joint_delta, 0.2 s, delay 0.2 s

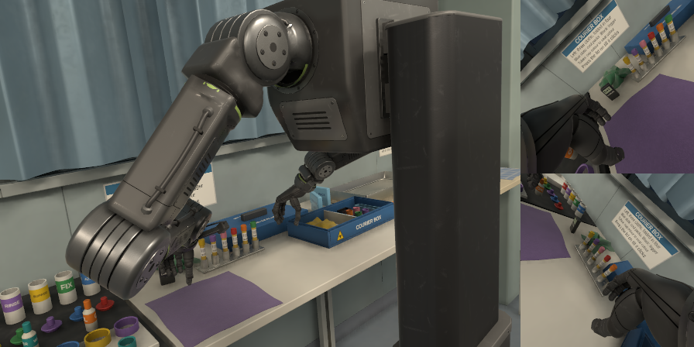R joints 38 58 -79 113 17 -41 55, 444 -184 115, 6 2 -100, 91 40 6, 39, tips 12 14 104, 18 66 106, 3 65 105, -11 66 103, -23 68 92. L joints 3 46 -44 117 -1 -55 56, 419 185 97, 10 -2 -99, -99 9 -10, 45, tips 12 -11 105, 18 -68 105, 3 -69 105, -10 -69 102, -24 -70 92. Torso joints 882. Base. Camera -352 564 473, 76 -63 -19, -65 -75 -10

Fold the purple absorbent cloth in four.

R441321518498366274633504t500498500i500500500m500502500r500500500l500500500 L513511495470542520482501t500500500i500501500m500500500r500500500l500500500 B500500500
